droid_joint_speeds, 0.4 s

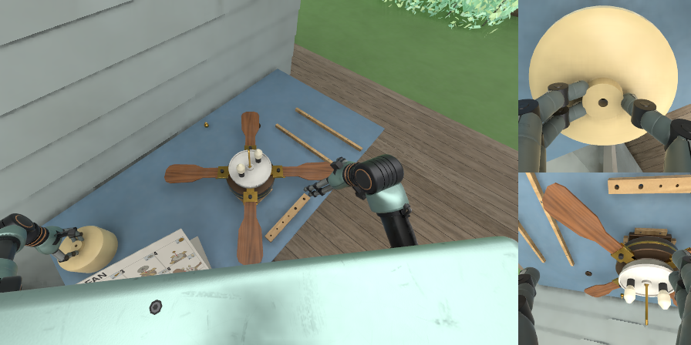R joints -16 20 135 20 -88 -115, 417 -253 337, 48 10 -87, -59 77 -23, 126, tips 0 -75 146, 12 74 147, -12 74 147. L joints 10 46 37 52 -63 -31, 334 665 114, 0 0 -100, -99 -15 0, 30, tips 0 24 145, 12 -23 146, -12 -24 146. Torso joints 931. Base. Camera 119 -5 916, 50 -5 -87, -10 -99 0

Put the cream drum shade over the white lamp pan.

[0.00, 0.00, 0.00, 0.00, 0.00, 0.00, 0.00, 0.000, 0.000, 0.000, 0.000, 0.000, 0.000, 0.000, 0.000, 0.000, -0.11, 0.06, 0.18, 0.06, -0.06, 0.10, 0.88, 0.000, 0.000, 0.000, 0.000, 0.000, 0.000, 0.000, 0.000, 0.000, 0.000, 0.000, 0.000, 0.000]
